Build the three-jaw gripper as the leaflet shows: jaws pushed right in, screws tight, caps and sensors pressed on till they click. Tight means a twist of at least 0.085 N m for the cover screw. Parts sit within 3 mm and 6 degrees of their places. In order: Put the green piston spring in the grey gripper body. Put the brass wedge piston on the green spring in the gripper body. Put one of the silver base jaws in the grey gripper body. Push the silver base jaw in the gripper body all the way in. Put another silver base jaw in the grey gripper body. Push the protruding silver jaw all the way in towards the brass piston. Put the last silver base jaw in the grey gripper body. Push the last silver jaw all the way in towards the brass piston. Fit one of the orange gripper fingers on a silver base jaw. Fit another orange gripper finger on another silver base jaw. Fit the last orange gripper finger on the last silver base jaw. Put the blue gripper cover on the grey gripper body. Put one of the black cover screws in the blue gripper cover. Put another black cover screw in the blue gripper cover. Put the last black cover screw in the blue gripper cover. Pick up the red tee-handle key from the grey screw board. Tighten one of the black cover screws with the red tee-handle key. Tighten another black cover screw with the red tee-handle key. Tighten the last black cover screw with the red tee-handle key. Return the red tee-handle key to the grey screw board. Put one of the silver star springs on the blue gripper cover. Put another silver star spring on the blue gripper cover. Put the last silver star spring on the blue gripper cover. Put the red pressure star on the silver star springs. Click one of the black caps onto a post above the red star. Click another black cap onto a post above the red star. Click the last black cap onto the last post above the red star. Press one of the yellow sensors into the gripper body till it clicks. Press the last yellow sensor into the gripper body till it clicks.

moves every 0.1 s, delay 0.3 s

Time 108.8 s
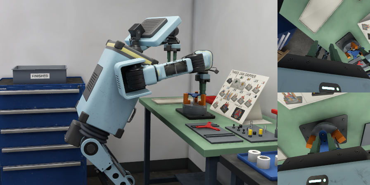C510 R599593772501600498523498403023e575538700 L559549841500600500568500426038e495527868

R500520500
R500516500
R500509500
hold
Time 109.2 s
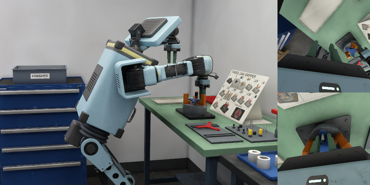C510 R599603772501600498523498403023e576543700 L559549841500600500568500426038e495527868

hold
R500500500500500500510
R500500500500500500509
hold
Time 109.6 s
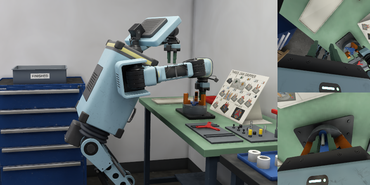C510 R599605772501600498523498403023e576544700 L559549841500600500568500427038e495527868

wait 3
R500498500
R500487500
R500474499e498483501
R501459496500501500500
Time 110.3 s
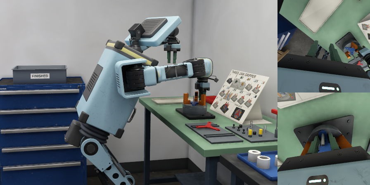C510 R599605772501600498523498403032e576544700 L559549841500600500568500427038e495527868

R502452490500502500500
R507461474500505500500
R513477458500508500492
R517490446500509501500
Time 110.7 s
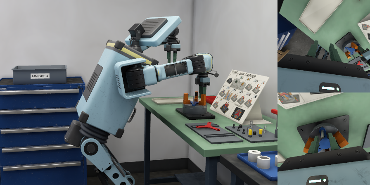C510 R600592771501600498522498403032e575535698 L559549841500600500568500427038e495527868

R519497440501510501500
R519500438501511500500e504497443
R518500438500511500500
R518499438500511500500
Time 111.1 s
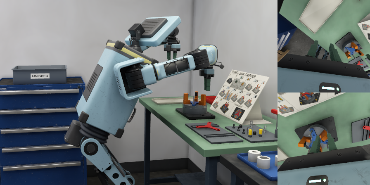C510 R605583756501600498513498401024e578531684 L559549841500600500568500426038e495527868

R519500438500511501500
R519500438500511501500
R519501439500511500500e489502458
R519502439500511500500e487501461
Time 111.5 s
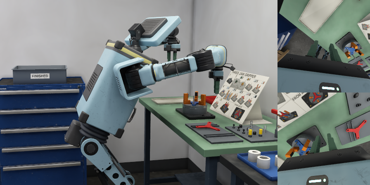C510 R614583725501600499494499400024e578532654 L559549841500600500568500427038e495527869

R518504442500510500500
R515518453500508500500
R510533467500506500500
R505543483
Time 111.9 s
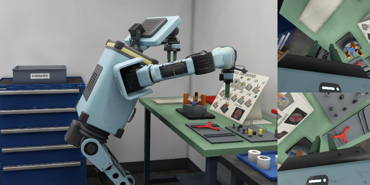C510 R621583702500600500480500402024e574532641 L559549841500600500568500426038e495527868

R502543495
R501532500
R500520500
R500510500
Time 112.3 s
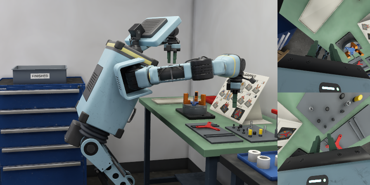C510 R625595687500600500471500404024e571539631 L559549841500600500568500426038e495527868

R500505500
hold
hold
hold
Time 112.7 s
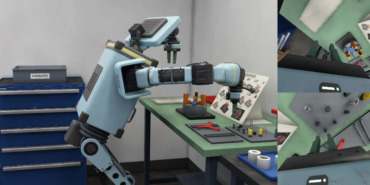C510 R626606687500600500471500404024e572544631 L559549841500600500568500427038e495527868

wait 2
R499508498
R498517496
R499522495
R500521496e500505499
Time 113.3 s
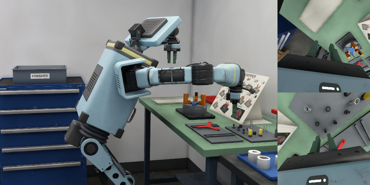C510 R626606687500600500471500404024e572544631 L559549841500600500568500426038e495527868

R500518498
R499513500
R500508500
R500502500
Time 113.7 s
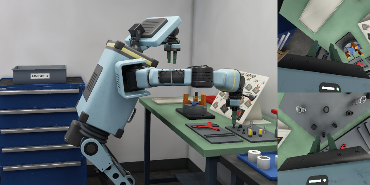C510 R625615685500600500471500404024e571547630 L559549841500600500568500426038e495527868

hold
R500500500500500500476
hold
R500500500
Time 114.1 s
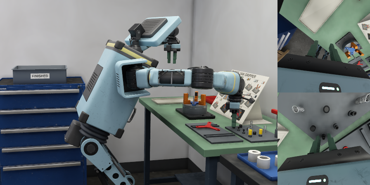C510 R625618685500600500471500404024e572548630 L559549841500600500568500426038e495527868

hold
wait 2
R500488500
R500473500
R500456500
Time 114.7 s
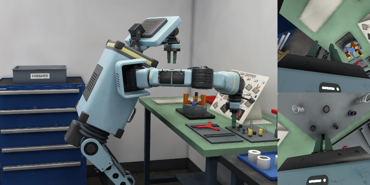C510 R625618685500600500471500404009e572548630 L559549841500600500568500427038e495527868

R499446500
R499441502
R498443507500499501500e499474508
R493456521500496501500
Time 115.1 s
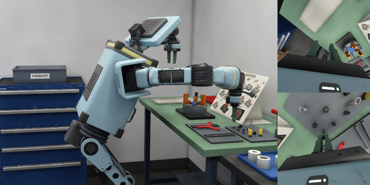C510 R625604685500600500471500404009e570542629 L559549841500600500568500427038e495527868

R488472537499494500500
R484487550499492500500
R482495557500490500500
R481500560500489500500e511494537
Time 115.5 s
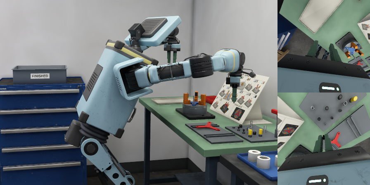C510 R624584689500600501473500404009e571534633 L559549841500600500568500426038e495527868

R480501560501490500500e510493540
R480500560501490500500
R481500560500490500500
R481501560500489501500
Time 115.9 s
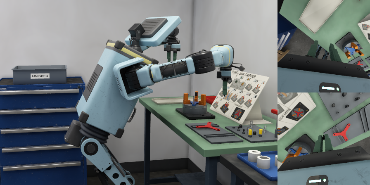C510 R616580712500600499487499401009e576531647 L559549841500600500568500427038e495527868

R480500561501489500500
R480500560501490500500e497497552
R481501558500490500500
R482506554500490500500
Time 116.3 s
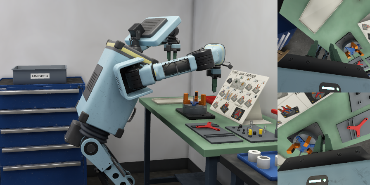C510 R608580738499600499503499400009e579530667 L559549841500600500568500427038e495527868

R485513546500492500500
R491525529501495500500
R496532513
R499528503
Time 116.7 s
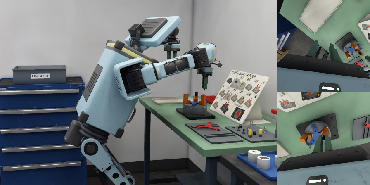C510 R598582766499600499519499402009e576531695 L559549841500600500568500427038e495527868

R500518500
R500509500
R500505500
hold
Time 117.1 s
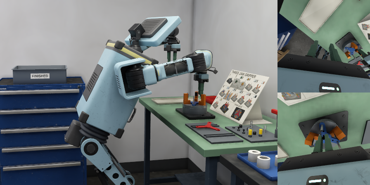C510 R597593772499600500522500403009e576537697 L559549841500600500568500426038e495527868

hold
hold
hold
hold
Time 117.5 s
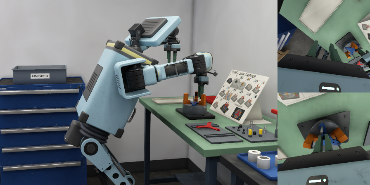C510 R597595772499600500522500403009e576538697 L559549841500600500568500426038e495527868

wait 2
R500507500499500499500
R500514500
R500515500
R500511500
R500509500
R500508500
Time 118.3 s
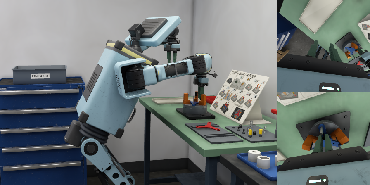C510 R596599772500600499522499403009e577540697 L559549841500600500568500427038e495527868

R500505500
R500502500
hold
hold
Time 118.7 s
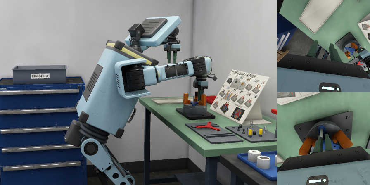C510 R596603772500600499522499403009e577542697 L559549841500600500568500427038e495527868

R500500500500500500510
R500500500500500500508
hold
R500500500
hold
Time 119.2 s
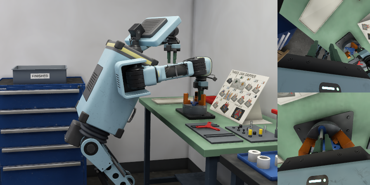C510 R596603772500600499522499403014e577542697 L559549841500600500568500427038e495527868

hold
R500493500
R500482500
R501469498500501500500
R501460495500503500500
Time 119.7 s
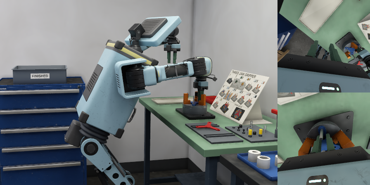C510 R596603772500600499522499403017e577542697 L559549841500600500568500426038e495527868

R504461486500512500500
R508471473500523500500e502480474
R513484459500534500507e505484461
R517493447500543500500e506488452
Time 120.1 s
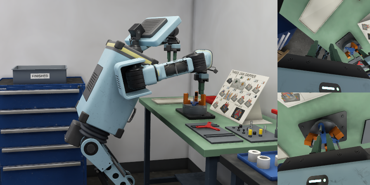C510 R597587769500600499514499401017e576534695 L559549841500600500568500427038e495527868

R518499441501548500500e504491445
R519501440501550500500
R519500440500551500500
R519500440500551501500
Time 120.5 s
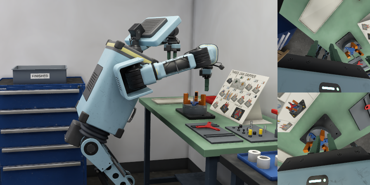C510 R604583748500600500455500410024e578528675 L559549841500600500568500426038e495527868

R519500440500550501500
R519500440500550500500e490498458
R518499441500550500500e487496460
R518500440500550500500e487498464
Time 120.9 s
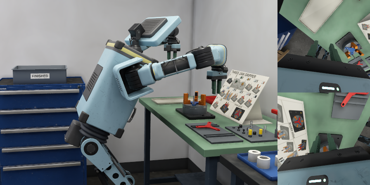C510 R612583721500600500406500466024e576527653 L559549841500600500568500427038e495527869

R519500440500550500500
R519501442500549500500
R517502447500545500500
R514508453500539500500
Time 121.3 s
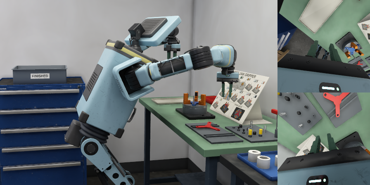C510 R619583699500600500405500531024e572526640 L559549841500600500568500426038e494527869

R511520464500529500500
R508535478499518500500e498510492
R504544489499510500500
R502545497
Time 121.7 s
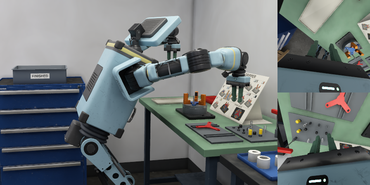C510 R626585677500600501442500582024e567529628 L559549841500600500568500426038e495527868

R500538499
R500525500
R500513500
R500506500
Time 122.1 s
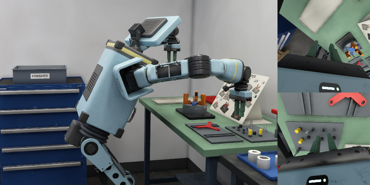C510 R628605672500600500453500588024e567537626 L559549841500600500568500427038e495527869

R500502500
R500501500
hold
hold
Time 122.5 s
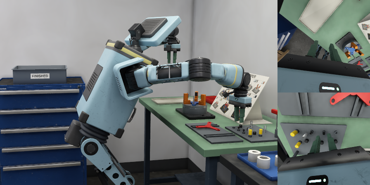C510 R628609672500600500453500588024e568538626 L559549841500600500568500427038e495527868

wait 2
R500510501
R500519501
R500521500
R501517500
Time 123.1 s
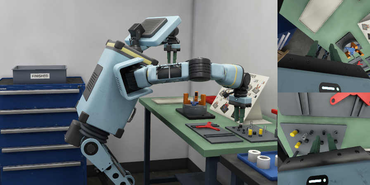C510 R628611672500600500453500588024e568539626 L559549841500600500568500426038e495527868

R500510500
hold
hold
hold
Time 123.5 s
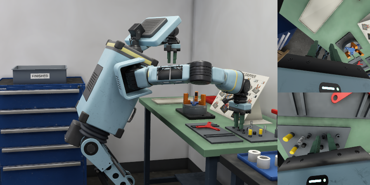C510 R628618673500600500453500588024e569542627 L559549841500600500568500427038e495527868

R500500500500500500476
hold
hold
hold
hold
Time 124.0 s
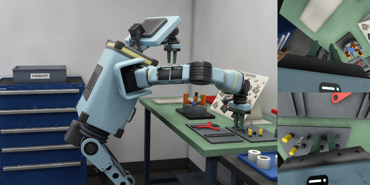C510 R628618673500600500453500588016e569542627 L559549841500600500568500426038e495527868

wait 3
R500487500
R500472500
R500455501e494480498
R499444501e494475500
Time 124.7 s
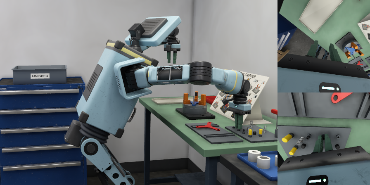C510 R628617672500600500453500588009e569542627 L559549841500600500568500427038e495527868

R498440504500499501500e495475503
R495445510500498501500
R488461525500494500500
R481477541500489500500
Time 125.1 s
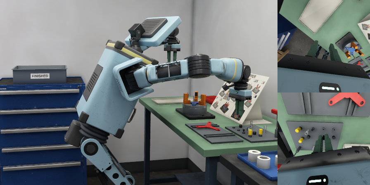C510 R628596673500600500453500588009e567535626 L559549841500600500568500426038e495527868

R475490552499486500500
R473498557499486500500e509489525
R472501558500486501500e511490530
R472500558501485501500e511492532
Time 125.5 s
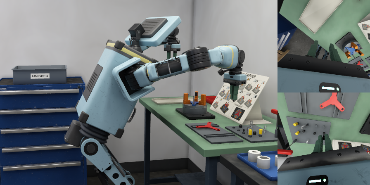C510 R621582686500600500443500582009e566527630 L559549841500600500568500427038e495527868

R472500559501485500500e510492535
R472501559500485500500
R472500558500485500500
R472500558500485500500
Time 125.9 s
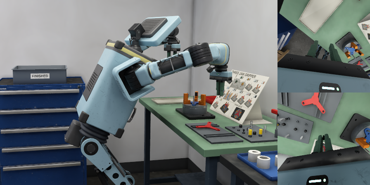C510 R608582714500600499424500565009e572522646 L559549841500600500568500427038e495527868

R472499558501485500500
R472500558501485500500
R474504554500486500500e499500547
R477510547500488500500e497501544
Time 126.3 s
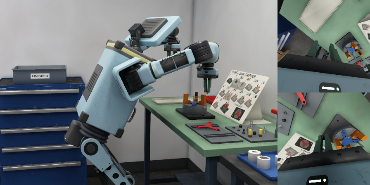C510 R595582740500600499411500547009e575521665 L559549841500600500568500426038e495527868

R484521532500492500500
R493529516501496500500
R498527505
R500519501500500500500
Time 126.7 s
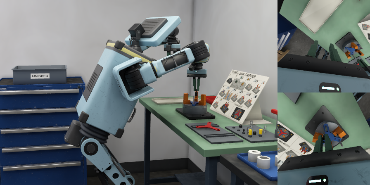C510 R586585759500600499405500531009e575521681 L559549841500600500568500427038e495527868

R500510500
R500504500
hold
hold
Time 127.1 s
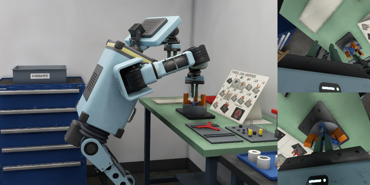C510 R585595761500600499404500529009e576526685 L559549841500600500568500426038e495527868

hold
R500500500
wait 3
R500508500
R500515500
R500515500501500501500
R500512500
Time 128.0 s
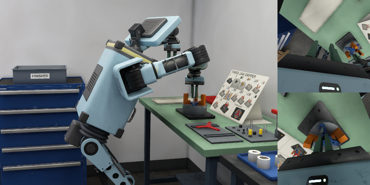C510 R585595761500600499404500529009e576527685 L559549841500600500568500427038e495527868

R500510499
R500508500
R500505500
hold
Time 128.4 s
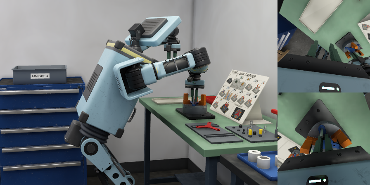C510 R585601761499600500404499529009e577530685 L559549841500600500568500427038e495527868

hold
R500501500500500500510
R500501500500500500508
hold
hold
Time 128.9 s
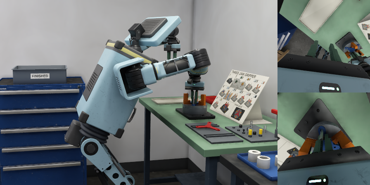C510 R585603761499600500404499529009e578531685 L559549841500600500568500426038e495527868

hold
hold
hold
hold
R499493500
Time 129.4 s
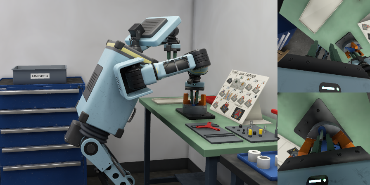C510 R585603761499600500404499529017e578531685 L559549841500600500568500427038e495527868

R499481500
R501468498500502500500
R503458494500504500500
R507460484500511500500
R513472470500522500500e496481472
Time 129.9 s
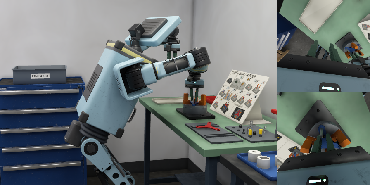C510 R585598761499600500404499530017e577529685 L559549841500600500568500427038e495527868

R520485457500533500507e497485463
R524495447500540500500e497491454
R526499442500543500500e495494451
R527501441500544501500e493496454
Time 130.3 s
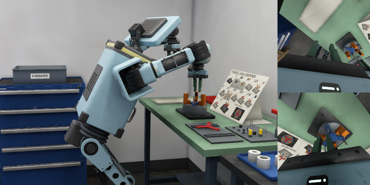C510 R590583749500600500419500558017e575519673 L559549841500600500568500427038e495527868

R527500441500544501500e491497457
R526500441499544500500
R526500441499544500500
R527500441500544500500
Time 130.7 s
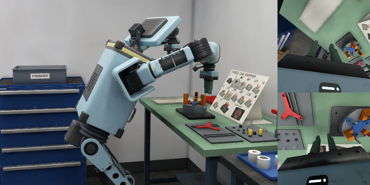C510 R601583727500600501463499593024e573518657 L559549841500600500568500426038e495527868

R527500442500543500500e490512465
R526500441500543500500
R526501441500544500500e491514472
R526499442499544500500e492514477
